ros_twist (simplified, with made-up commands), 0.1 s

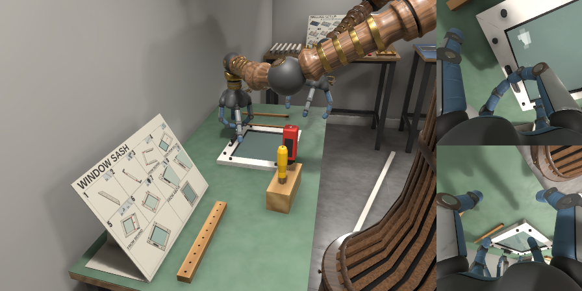R 408 -312 79, 23 20 -95, 6 97 22, 149, tips 0 -84 179, 85 0 179, 0 84 179, -84 0 179. L 699 -121 63, -1 1 -100, -95 -30 1, 2, tips 0 10 162, 121 0 175, 0 -11 162, -121 0 174. Base. Camera 442 1147 653, 23 -86 -46, -97 -23 -6

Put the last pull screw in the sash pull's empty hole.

right_twist: {linear: {x: 0.000, y: 0.004, z: 0.002}, angular: {x: 0.00, y: 0.00, z: 0.00}}
right_gripper: {position: 0.149}
right_thumb: {thumb_x: 0.000, thumb_y: 0.000, thumb_z: 0.000}
right_index: {index_x: 0.000, index_y: 0.000, index_z: 0.000}
right_middle: {middle_x: 0.000, middle_y: 0.000, middle_z: 0.000}
right_ring: {ring_x: 0.000, ring_y: 0.000, ring_z: 0.000}
left_twist: {linear: {x: -0.002, y: 0.002, z: -0.006}, angular: {x: 0.00, y: 0.00, z: 0.00}}
left_gripper: {position: 0.000}
left_thumb: {thumb_x: 0.000, thumb_y: 0.000, thumb_z: 0.000}
left_index: {index_x: 0.000, index_y: 0.000, index_z: 0.000}
left_middle: {middle_x: 0.000, middle_y: 0.000, middle_z: 0.000}
left_ring: {ring_x: 0.000, ring_y: 0.000, ring_z: 0.000}
cmd_vel: {linear: {x: 0.000, y: 0.000}, angular: {z: 0.00}}
